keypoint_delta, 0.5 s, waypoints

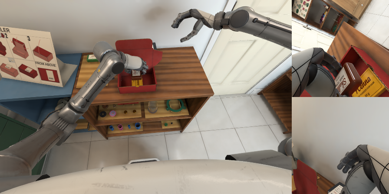R 152 345 569, -68 73 1, -44 -42 79, 60, tips 12 13 134, 25 89 135, 6 89 135, -11 90 131. L -53 528 493, -2 91 42, -100 2 -9, 51, tips 13 -17 134, 25 -84 135, 7 -84 136, -11 -80 131. Base. Camera 637, 0 85 53, 100 0 0

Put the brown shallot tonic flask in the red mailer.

R500500501498498503502502495t500500500i500500500m500499500 L498537511515499503487499499t501479496i499513498m500508498r500502500 B500500500
